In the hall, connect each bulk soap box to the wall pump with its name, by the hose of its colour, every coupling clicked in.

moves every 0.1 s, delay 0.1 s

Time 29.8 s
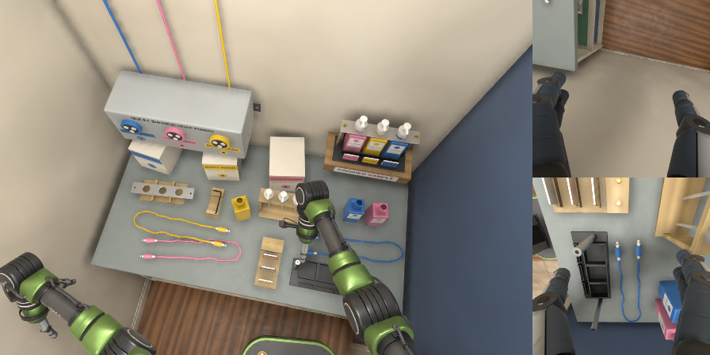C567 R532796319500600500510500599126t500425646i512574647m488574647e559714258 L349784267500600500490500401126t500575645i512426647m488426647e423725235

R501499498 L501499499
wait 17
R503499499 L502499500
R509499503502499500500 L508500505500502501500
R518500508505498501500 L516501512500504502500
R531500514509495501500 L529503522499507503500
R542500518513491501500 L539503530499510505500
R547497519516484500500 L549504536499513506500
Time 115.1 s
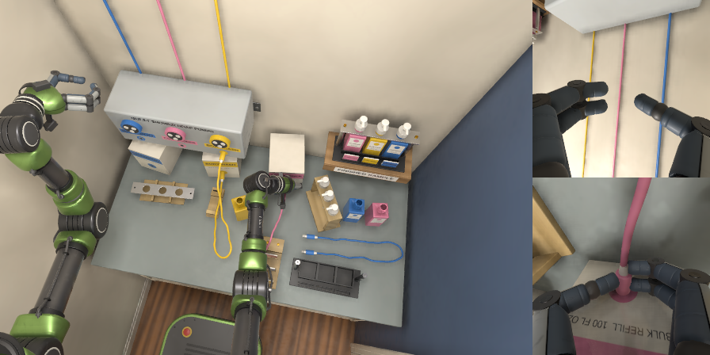C567 R521833375516596523402518495007t500490624i512513630m488515630e490771277 L396683389558547567424500565029t500523629i512478630m488477630e378741320

R501497502
R501497499500500500500
R501497498
R501497498
hold
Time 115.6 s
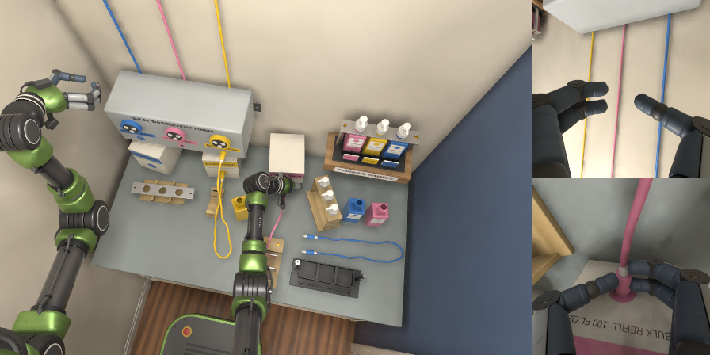C567 R521833375516596523402518495007t500490625i512513630m488515630e490773275 L396684390557547567424500565029t500523629i512478630m488477630e378740321

hold
hold
hold
R501498501
R501498504
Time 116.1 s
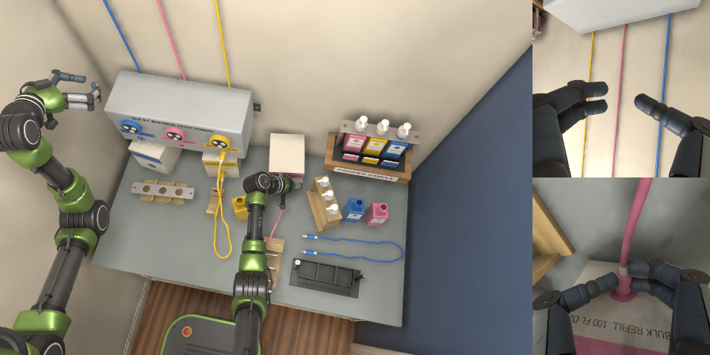C567 R521833375516596523402518495007t500490625i512513630m488515631e490773274 L396683390558547567424500565029t500523629i512478630m488477630e378740321

R501498507
R502498509
R502497509
hold
hold
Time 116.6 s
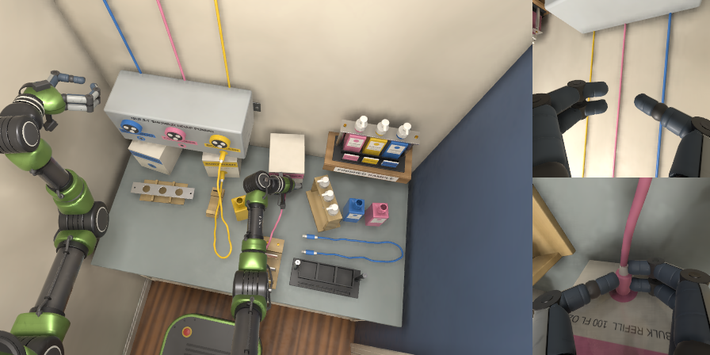C567 R521833375516596523402518495007t500490625i512513630m488515631e490771276 L396683389558547567424500565029t500523629i512478630m488477630e378740320

R502497511
R502497513
hold
hold
hold
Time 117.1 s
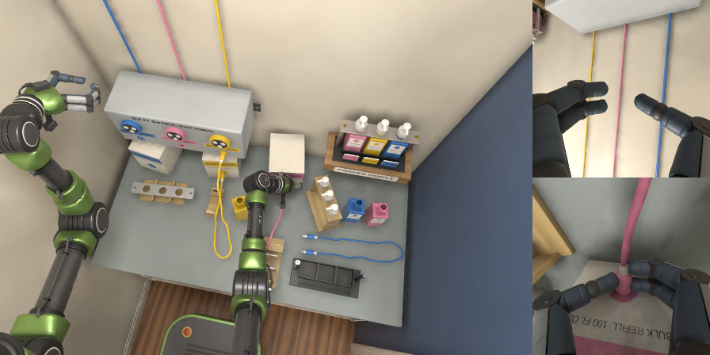C567 R521833375516596522402518495007t500490625i512513630m488515631e490771277 L396683389558547567424500565029t500523629i512478630m488477630e378741320

R502497511
R502497508
R502497505
R501497502
R501497500
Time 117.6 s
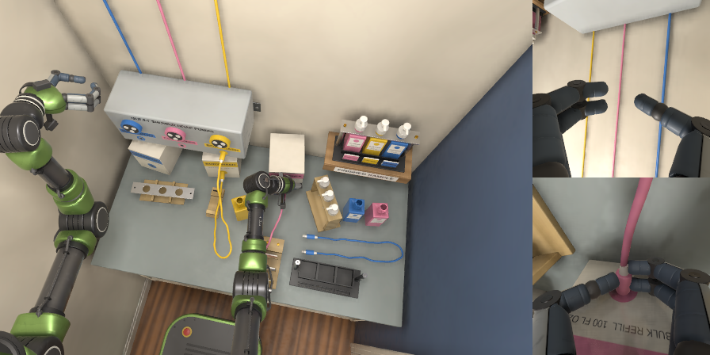C567 R521833375516596523402518495007t500490625i512513630m488515631e490772276 L396683390558547567424500565029t500523629i512478630m488477630e378741320

R501497498
hold
hold
hold
hold
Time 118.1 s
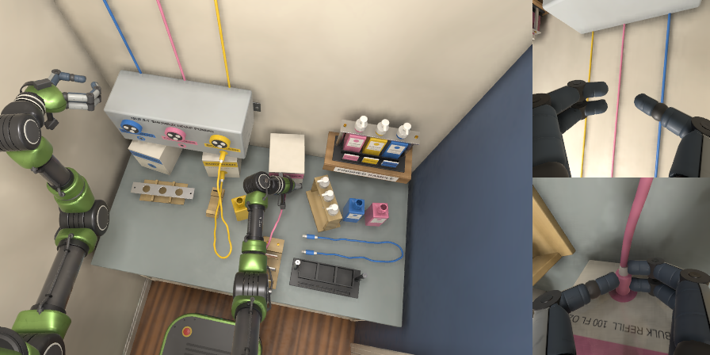C567 R521833375516596523402518495007t500490625i512513630m488515631e490773274 L396683390557547567424500565029t500523629i512478630m488477630e378740321

hold
R501498502
R501498504
R501498507
R502498509
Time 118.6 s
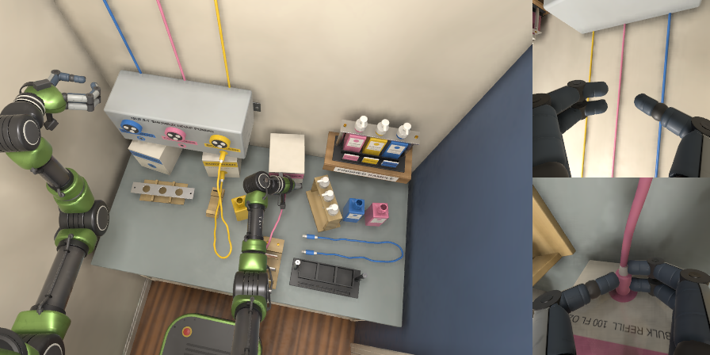C567 R521833375516596523402518495007t500490625i512513630m488515631e490773275 L396683390558547567424500565029t500523629i512478630m488477630e378740321

hold
hold
hold
R502497511
R502497513
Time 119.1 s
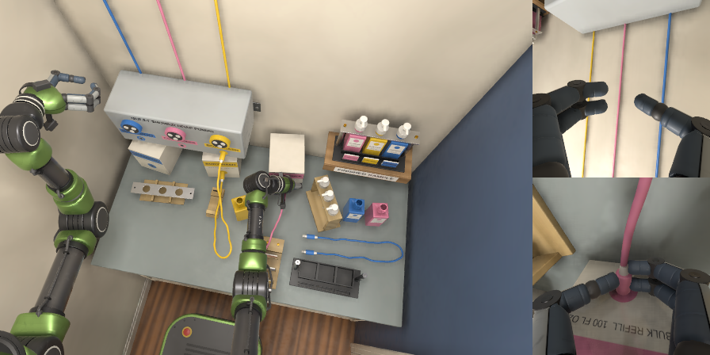C567 R521833375516596522402518495007t500490625i512513630m488515631e490771276 L396683389558547567424500565029t500523629i512478630m488477630e378740320

hold
R502497513
hold
hold
R502497510
R502497506
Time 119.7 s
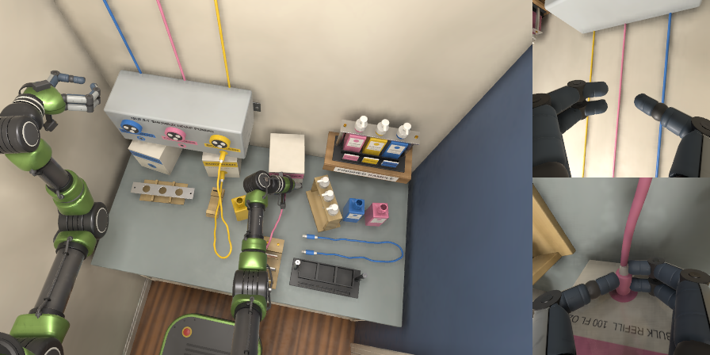C567 R521833375516596523402518495007t500490624i512513630m488515631e490771277 L396683389558547567424500565029t500523629i512478630m488477630e378741320

R502497502
R501497499
R501497499
hold
hold
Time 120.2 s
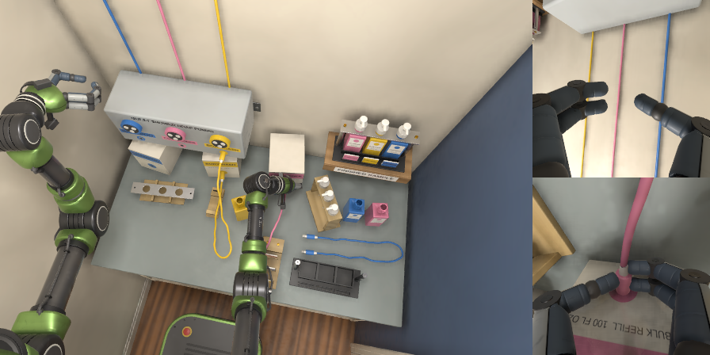C567 R521833375516596523402518495007t500490625i512513630m488515631e490773275 L396684390557547567424500565029t500523629i512478630m488477630e378741321

hold
hold
R501498503
R501498505
R501498507
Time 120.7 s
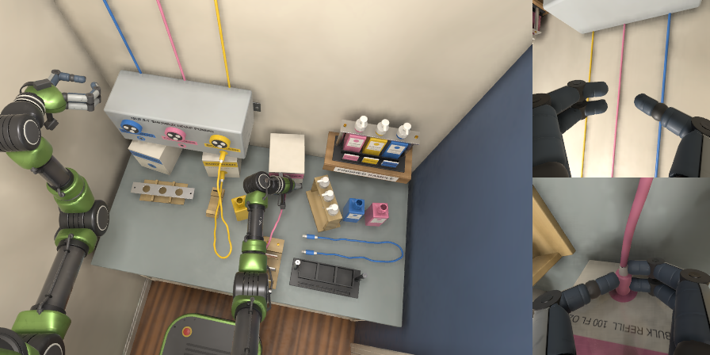C567 R521833375516596523402518495007t500490625i512513630m488515631e490773275 L396683390558547567424500565029t500523629i512478630m488477630e378740321

R502498509
R502498509
hold
hold
hold
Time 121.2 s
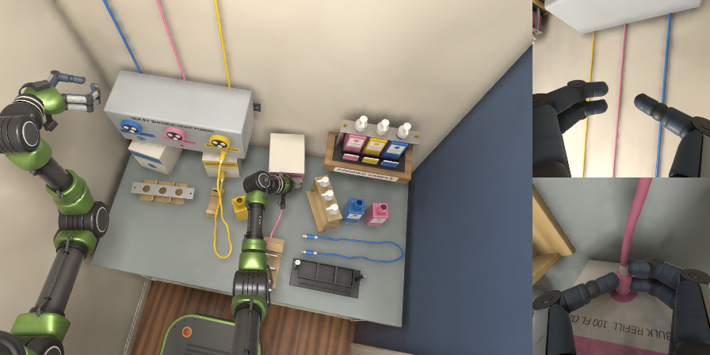C567 R521833375516596523402518495007t500490625i512513630m488515631e490771276 L396683389558547567424500565029t500523629i512478630m488477630e378740320

R502497511
R502497513
R502497514
hold
hold
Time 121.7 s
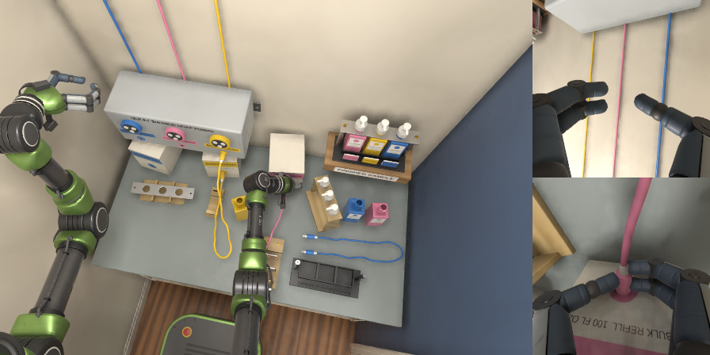C567 R521833375516596522402518495007t500490624i512513630m488515631e490771277 L396683389558547567424500565029t500523629i512478630m488477630e378741320

hold
R501497510
R499497507501502501500
R496497507501503500500
R492497508501505500500
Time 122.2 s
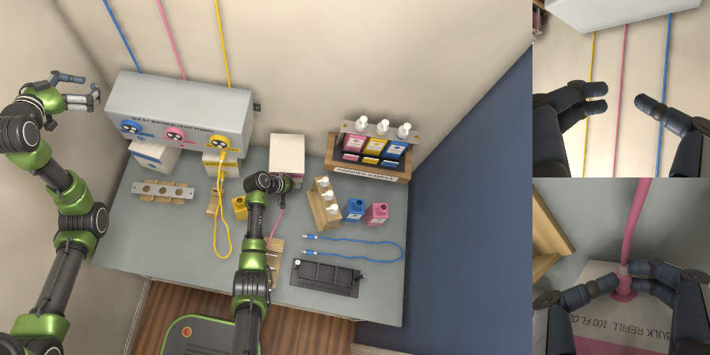C567 R521833375516596523402518496007t500490624i512513630m488515631e490771277 L396683389558547567424500565029t500523629i512478630m488477630e378741320

R489497510502506500500
R487497511502507500500
R486498511502507500500
R486498511501506500500
R486497510501506500500
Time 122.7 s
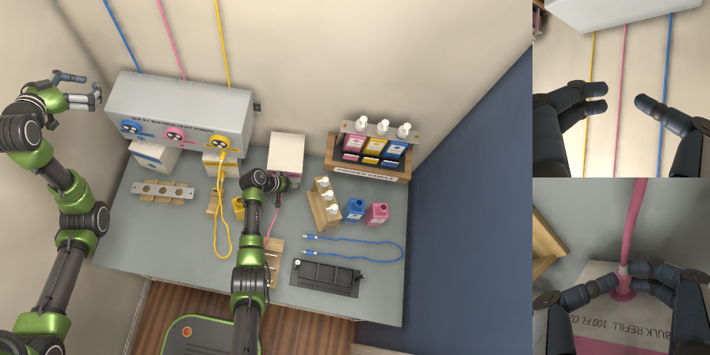C567 R518833376518596523402518504007t500490625i512513630m488515631e488769279 L397683390558547567424500565029t500523629i512478630m488477630e378740321

R486497509501505500500
R487498506501505500500
R488498503501504500500
R488498503501503500500
R488498502501502500500
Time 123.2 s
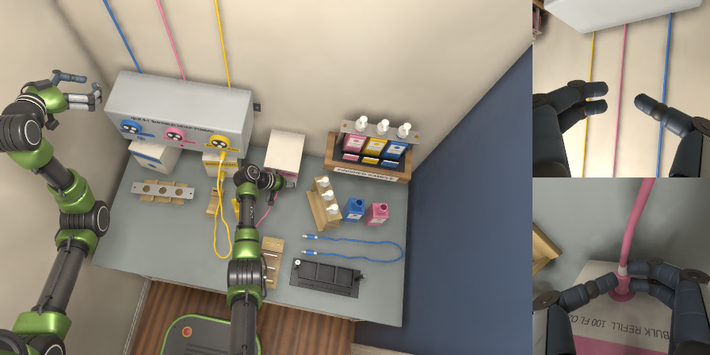C567 R514833378520595522402518513007t500489625i512512630m488514631e486764283 L397683390558547567424500565029t500523629i512478630m488477630e378740321

hold
hold
Rt500521485
R494498503
hold
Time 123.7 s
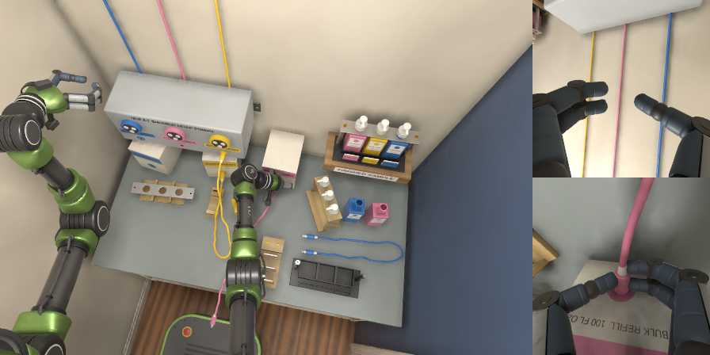C567 R512833378521595522403518515007t500489625i512512630m488513631e485764283 L397683390557547567424500565029t500523629i512478630m488477630e378740321

hold
hold
hold
hold
hold
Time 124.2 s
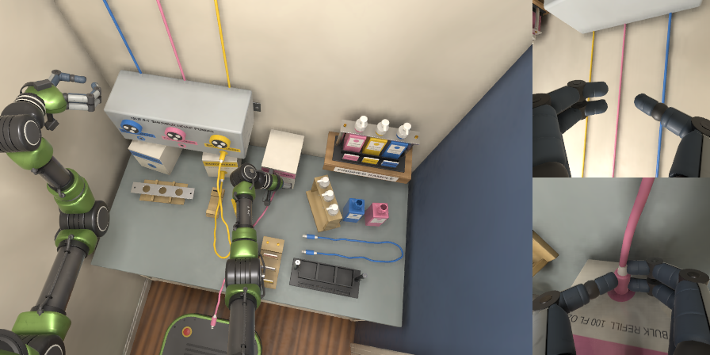C567 R512833378521595522403518515007t500489625i512512630m488513631e485764284 L397683390558547567424500565029t500523629i512478630m488477630e378740320

hold
hold
hold
hold
Rt500520485
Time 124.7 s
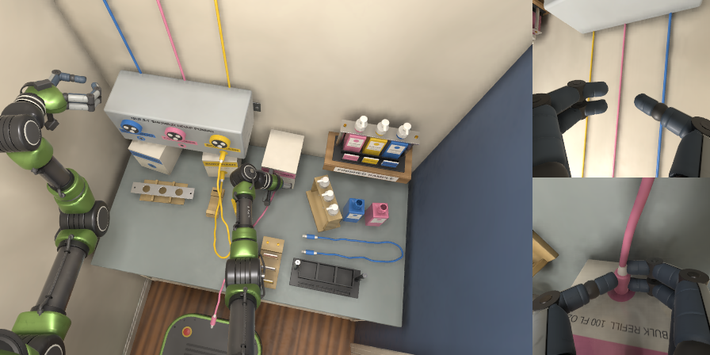C567 R512833378521595522403518515007t500489625i512512630m488513631e485764284 L397683390558547567424500565029t500523629i512478630m488477630e378740320

Rt500517488i500484489m500483489
Rt500505497i500495495m500495495
Rt500492503i500507499m500506499
Rt500489504i500510500m500509500
R498498501500500500500t500488504i500511501m500510501
R499500498t500491503i500507501m500506501
Rt500494503i500502501m500502501
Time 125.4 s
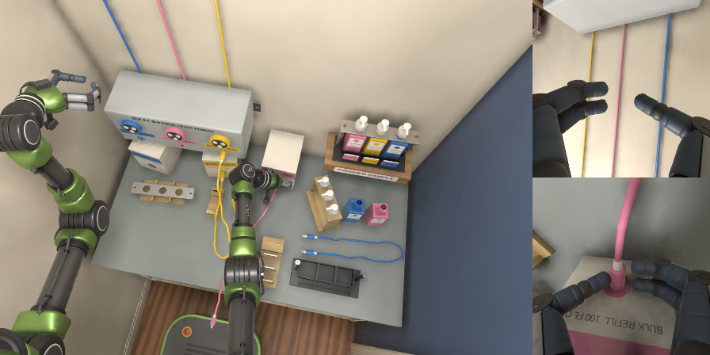C567 R511832379521595523403518515025t500478629i512520630m488520630e484763284 L396683390557547567424500565029t500523629i512478630m488477630e378740320

Rt500500501
Rt500503499
hold
R500495496
R498489492
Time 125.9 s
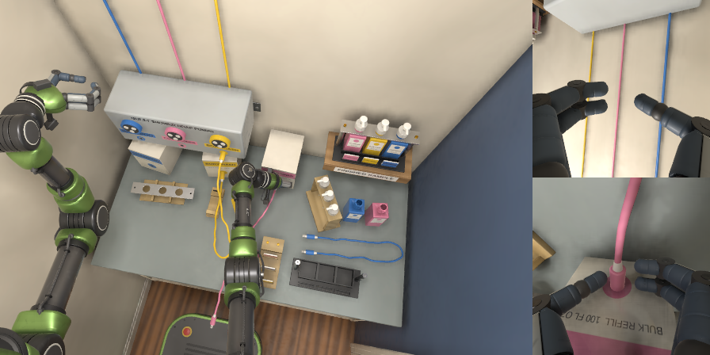C567 R511832379521595522403518515029t500476630i512522631m488522631e484763284 L396683390558547567424500565029t500523629i512478630m488477630e378740321

R496482488
R494476485501501501500
R493470486502504504500
R493467489504509509500
R493463493508514513500
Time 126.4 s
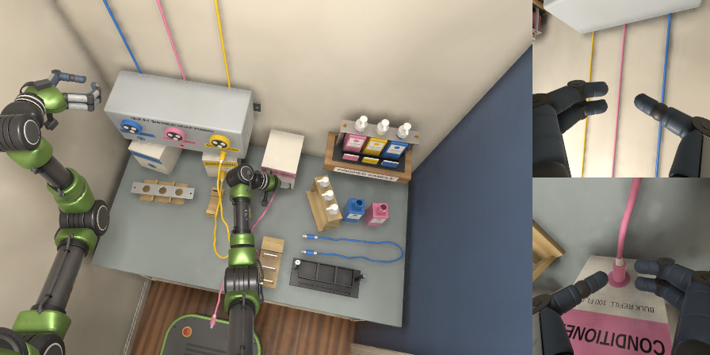C567 R509825375520595523403516517029t500477629i512522631m488522631e484770278 L396683390558547567424500565029t500523629i512478630m488477630e378740320

R492460494511517516500
R492459494514518517500
R492460493517518517500
R493464492519518516500
R493466492520519515500
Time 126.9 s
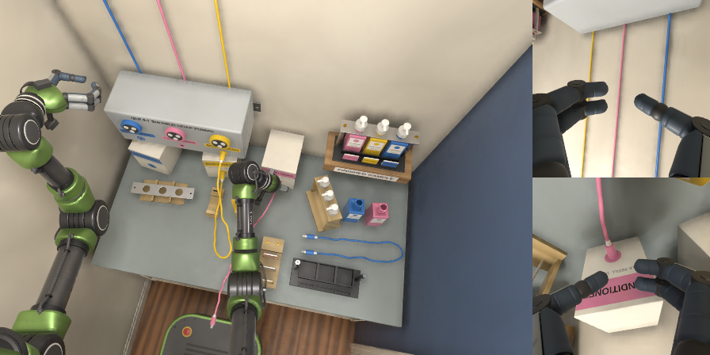C567 R505806372504592540410486542029t500477629i512522631m488522631e486775273 L396683390558547567424500565029t500523629i512478630m488477630e378740320

R494469491520519514500
R494471490520519513500
R494473488521519512500
R493475486521519513500
R493476483521520513500
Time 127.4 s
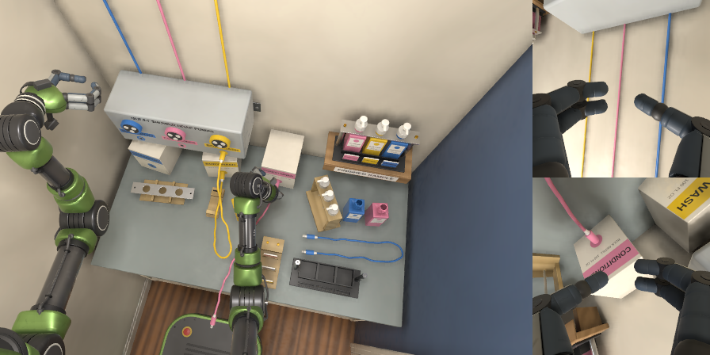C567 R501793369503575566431454556029t500477629i512522631m488522631e487782263 L396683390558547567424500565029t500523629i512478630m488477630e378740320

R492477481520520514500
R491478479519520514500
R489479478519519515500
R487481475518519516500
R486483473517519518500
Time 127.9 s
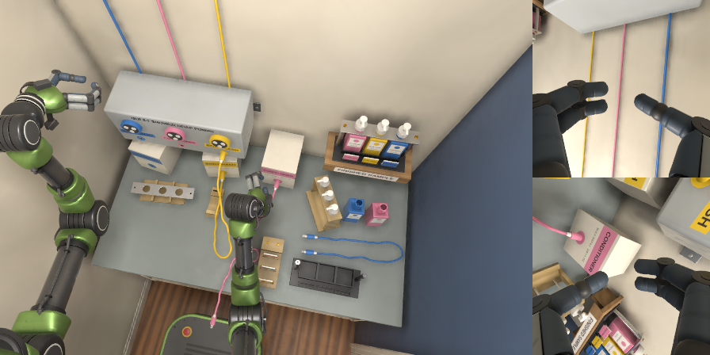C567 R498783362511556582458428555029t500477629i512522631m488522631e485787254 L396683390558547567424500565029t500523629i512478630m488477630e378740320

R484485470515519519500
R482487468514519520500
R479490465513519521500
R476493463511518522500
R473496461509518523500
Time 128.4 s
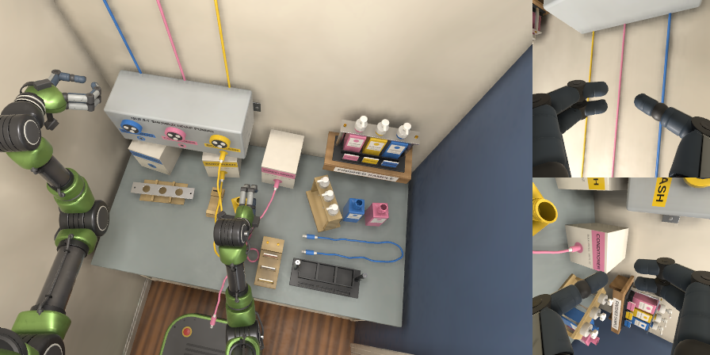C567 R490777349523540588496409542029t500477629i512522631m488522631e483793241 L396683390558547567424500565029t500523629i512478630m488477630e378740320

R471499459507518524500
R469504455504518525500
R467508452501517525500
R466512450498517525500
R466515449496517524500
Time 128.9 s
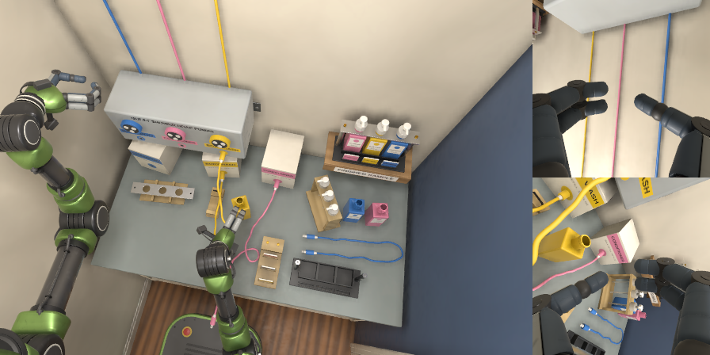C567 R477777331533542585539412528029t500477629i512522631m488522631e482796227 L396683390558547567424500565029t500523629i512478630m488477630e378740320

R467518448494517523500
R468521447492516521500
R471523447490516520500
R474524446489516518500
R477527446488517517500
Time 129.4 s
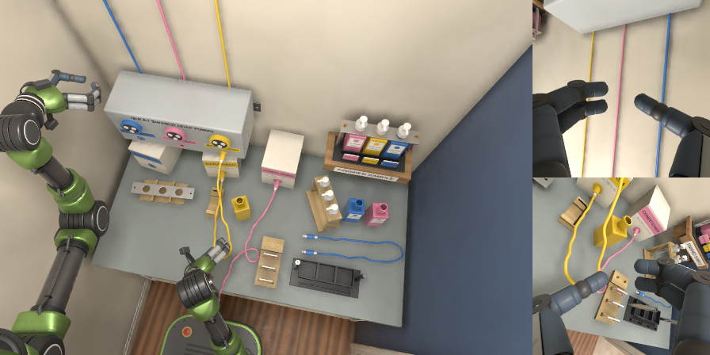C567 R461787306535563569574436520029t500477629i512522631m488522631e485798213 L396683390558547567424500565029t500523629i512478630m488477630e378740320

R479529446487518515500
R482531446486519514500
R485533447485520513500
R489537449484521513500
R492540451484522513500
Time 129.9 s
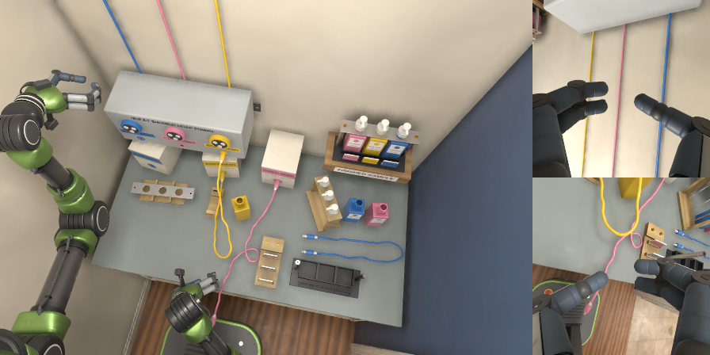C567 R453799284536580548589455508029t500477629i512522631m488522631e491798205 L396683390558547567424500565029t500523629i512478630m488477630e378740320

R495544454484523513500
R498546457485524512500
R501548461485524512500
R504548466486523511500
R505544473488520511500
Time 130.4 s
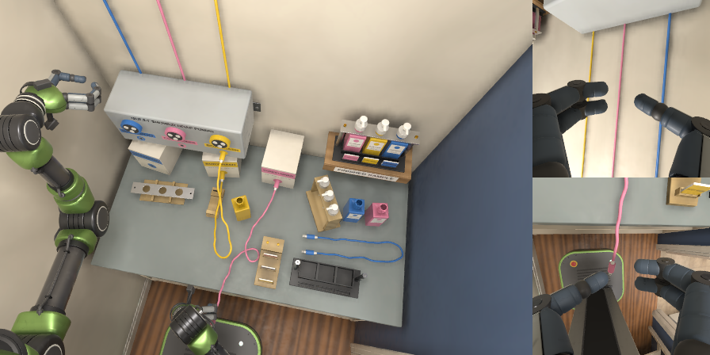C567 R450819264530594515595472484029t500477629i512522631m488522631e502795193 L396683390558547567424500565029t500523629i512478630m488477630e378740320

R505539480491516509500
R504532487494510506500
R502527493497505503500
R501518497
R500510499
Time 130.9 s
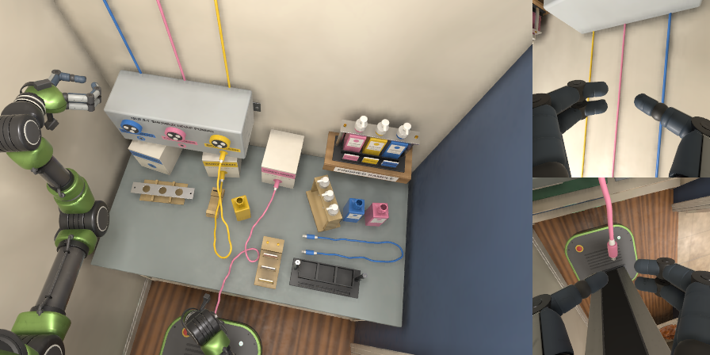C567 R451836255520598496592480467029t500477629i512522631m488522631e507791183 L396683390558547567424500565029t500523629i512478630m488477630e378740320

hold
hold
R500499499
hold
R500503499502500500500
R500508500505500500500
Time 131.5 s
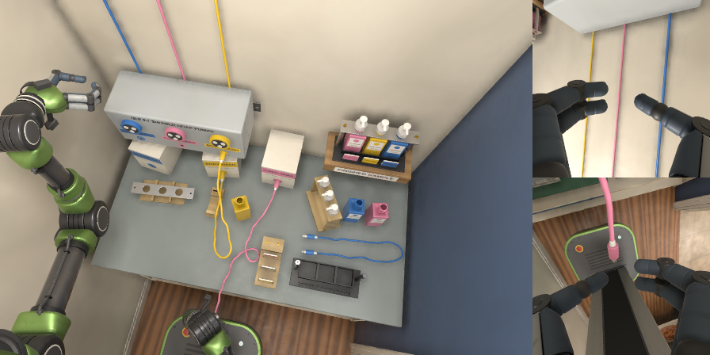C567 R451838255520598496592480466029t500477629i512522631m488522631e508791183 L396683390558547567424500565029t500523629i512478630m488477630e378740320

R500515501509500500500
R501521501513500501500
R501525501515500501500
R501525502515500501500
R502523504512500501500
